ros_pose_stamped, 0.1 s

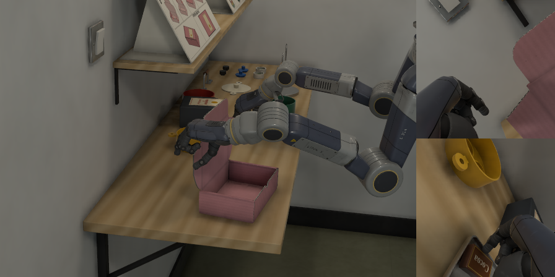R 653 -258 31, 13 -35 -93, 94 34 0, 24, tips 15 19 125, 15 74 125, 6 43 74, -10 41 66, -21 39 60. L 597 372 176, 50 0 -87, -87 0 -50, 23, tips 15 -20 124, 15 -73 126, 7 -43 74, -10 -40 66, -21 -39 59. Base. Camera 37 1744 799, 33 -87 -36, -93 -36 2
right_pose: {position: {x: 0.6532, y: -0.2579, z: 0.0306}, orientation: {x: 0.565, y: 0.803, z: -0.110, w: 0.157}}
right_gripper: {position: 0.0244}
right_thumb: {thumb_x: 0.0148, thumb_y: 0.0194, thumb_z: 0.1247}
right_index: {index_x: 0.0153, index_y: 0.0744, index_z: 0.1253}
right_middle: {middle_x: 0.0065, middle_y: 0.0433, middle_z: 0.0743}
right_ring: {ring_x: -0.0100, ring_y: 0.0405, ring_z: 0.0662}
right_little: {little_x: -0.0213, little_y: 0.0392, little_z: 0.0595}
left_pose: {position: {x: 0.5967, y: 0.3725, z: 0.1757}, orientation: {x: -0.684, y: 0.683, z: -0.183, w: 0.182}}
left_gripper: {position: 0.0232}
left_thumb: {thumb_x: 0.0146, thumb_y: -0.0202, thumb_z: 0.1242}
left_index: {index_x: 0.0149, index_y: -0.0734, index_z: 0.1257}
left_middle: {middle_x: 0.0067, middle_y: -0.0432, middle_z: 0.0742}
left_ring: {ring_x: -0.0100, ring_y: -0.0399, ring_z: 0.0659}
left_little: {little_x: -0.0214, little_y: -0.0393, little_z: 0.0592}
base: {forward: 0.0000, left: 0.0000, turn_left: 0.000}

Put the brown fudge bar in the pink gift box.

right_pose: {position: {x: 0.6529, y: -0.2586, z: 0.0269}, orientation: {x: 0.565, y: 0.803, z: -0.110, w: 0.156}}
right_gripper: {position: 0.0247}
right_thumb: {thumb_x: 0.0141, thumb_y: 0.0192, thumb_z: 0.1245}
right_index: {index_x: 0.0153, index_y: 0.0747, index_z: 0.1252}
right_middle: {middle_x: 0.0064, middle_y: 0.0433, middle_z: 0.0748}
right_ring: {ring_x: -0.0100, ring_y: 0.0406, ring_z: 0.0663}
right_little: {little_x: -0.0206, little_y: 0.0388, little_z: 0.0595}
left_pose: {position: {x: 0.5968, y: 0.3725, z: 0.1754}, orientation: {x: -0.684, y: 0.683, z: -0.183, w: 0.182}}
left_gripper: {position: 0.0233}
left_thumb: {thumb_x: 0.0148, thumb_y: -0.0200, thumb_z: 0.1242}
left_index: {index_x: 0.0148, index_y: -0.0734, index_z: 0.1257}
left_middle: {middle_x: 0.0066, middle_y: -0.0432, middle_z: 0.0743}
left_ring: {ring_x: -0.0100, ring_y: -0.0399, ring_z: 0.0666}
left_little: {little_x: -0.0209, little_y: -0.0394, little_z: 0.0593}
base: {forward: 0.0000, left: 0.0002, turn_left: 0.000}
